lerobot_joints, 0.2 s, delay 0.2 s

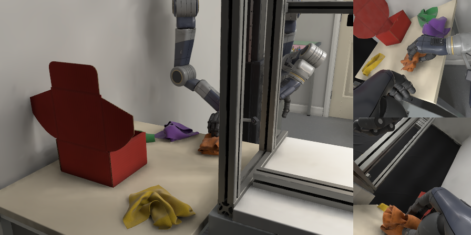R joints -33 1 -47 58 -107 -79 124, 363 86 47, 87 12 -47, 47 7 88, 13, tips 15 31 125, 21 59 126, 4 59 126, -12 53 122, -27 55 110. L joints 13 -22 30 128 49 -100 -73, 249 246 117, 0 0 -100, -71 71 0, 50, tips 15 -15 124, 21 -80 126, 4 -80 126, -12 -80 122, -27 -82 110. Torso joints 662. Base. Camera 1452 559 549, -81 -49 -34, -51 86 -3
{"right_j1.pos": -33.3, "right_j2.pos": 1.3, "right_j3.pos": -46.6, "right_j4.pos": 58.2, "right_j5.pos": -106.6, "right_j6.pos": -78.8, "right_j7.pos": 124.0, "right_grip.pos": 14, "right_thumb_x.pos": 15.2, "right_thumb_y.pos": 30.8, "right_thumb_z.pos": 124.7, "right_index_x.pos": 21.4, "right_index_y.pos": 59.1, "right_index_z.pos": 126.1, "right_middle_x.pos": 3.8, "right_middle_y.pos": 59.0, "right_middle_z.pos": 125.5, "right_ring_x.pos": -12.3, "right_ring_y.pos": 53.0, "right_ring_z.pos": 122.3, "right_little_x.pos": -27.5, "right_little_y.pos": 54.6, "right_little_z.pos": 109.5, "left_j1.pos": 13.3, "left_j2.pos": -22.4, "left_j3.pos": 29.8, "left_j4.pos": 128.3, "left_j5.pos": 48.8, "left_j6.pos": -100.2, "left_j7.pos": -72.8, "left_grip.pos": 52, "left_thumb_x.pos": 15.0, "left_thumb_y.pos": -14.6, "left_thumb_z.pos": 124.0, "left_index_x.pos": 20.9, "left_index_y.pos": -79.5, "left_index_z.pos": 125.7, "left_middle_x.pos": 3.7, "left_middle_y.pos": -79.7, "left_middle_z.pos": 125.6, "left_ring_x.pos": -12.3, "left_ring_y.pos": -80.3, "left_ring_z.pos": 121.6, "left_little_x.pos": -27.2, "left_little_y.pos": -82.2, "left_little_z.pos": 109.6, "t1.pos": 662.0, "forward.pos": 0.0, "left.pos": 0.0, "turn_left.pos": 0.0}

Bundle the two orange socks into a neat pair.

{"right_j1.pos": -32.7, "right_j2.pos": 0.1, "right_j3.pos": -46.1, "right_j4.pos": 60.9, "right_j5.pos": -105.3, "right_j6.pos": -76.4, "right_j7.pos": 122.0, "right_grip.pos": 0, "right_thumb_x.pos": 15.1, "right_thumb_y.pos": 34.9, "right_thumb_z.pos": 123.8, "right_index_x.pos": 21.1, "right_index_y.pos": 56.3, "right_index_z.pos": 124.7, "right_middle_x.pos": 3.9, "right_middle_y.pos": 57.8, "right_middle_z.pos": 124.7, "right_ring_x.pos": -12.2, "right_ring_y.pos": 52.3, "right_ring_z.pos": 122.0, "right_little_x.pos": -27.0, "right_little_y.pos": 55.3, "right_little_z.pos": 109.5, "left_j1.pos": 13.3, "left_j2.pos": -22.4, "left_j3.pos": 29.8, "left_j4.pos": 128.3, "left_j5.pos": 48.9, "left_j6.pos": -100.2, "left_j7.pos": -72.8, "left_grip.pos": 52, "left_thumb_x.pos": 14.9, "left_thumb_y.pos": -14.7, "left_thumb_z.pos": 124.4, "left_index_x.pos": 21.0, "left_index_y.pos": -79.8, "left_index_z.pos": 125.2, "left_middle_x.pos": 3.7, "left_middle_y.pos": -80.0, "left_middle_z.pos": 125.1, "left_ring_x.pos": -12.4, "left_ring_y.pos": -80.0, "left_ring_z.pos": 121.6, "left_little_x.pos": -27.0, "left_little_y.pos": -82.1, "left_little_z.pos": 109.6, "t1.pos": 662.0, "forward.pos": -0.2, "left.pos": 0.0, "turn_left.pos": 0.0}
